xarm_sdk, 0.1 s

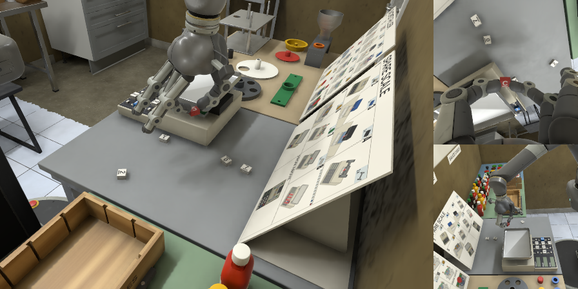R 551 280 127, -9 1 -100, -49 -87 3, 14, tips 0 -21 158, 30 113 166, 0 17 161, -30 114 166. Camera 847 -178 470, -35 69 -63, 86 50 7
arm.set_servo_cartesian([551.5, 280.1, 126.5, 178.2, 4.8, -29.6])
arm.set_gripper_position(80)
arm.move_thumb(0.0, -20.9, 158.1)
arm.move_index(30.3, 113.3, 166.1)
arm.move_middle(0.0, 16.7, 160.7)
arm.move_ring(-30.3, 113.6, 165.9)

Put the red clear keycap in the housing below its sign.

arm.set_servo_cartesian([502.4, 292.3, 150.2, 178.0, 4.5, -21.1])
arm.set_gripper_position(0)
arm.move_thumb(0.0, -18.7, 157.0)
arm.move_index(30.3, 114.0, 165.4)
arm.move_middle(0.0, 14.2, 159.4)
arm.move_ring(-30.3, 113.9, 165.7)
